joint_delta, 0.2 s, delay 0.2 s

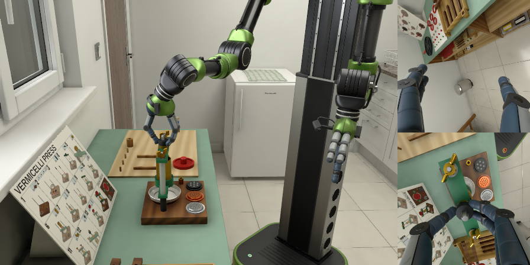R joints -16 34 63 -35 -82 -111, 684 -113 245, -2 2 -100, -61 79 3, 22, tips 0 -21 145, 12 18 147, -12 20 146. L joints 20 -10 120 0 -104 0, 473 365 258, 67 24 -70, -66 -24 -71, 126, tips 0 75 145, 12 -74 147, -12 -74 147. Torso joints 819. Base. Camera 1292 732 683, -62 -69 -37, -74 67 1

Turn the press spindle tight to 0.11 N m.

R497596330483333844483t500514495i500490497m500488496 L499503496500500501500m500499500 B500500500
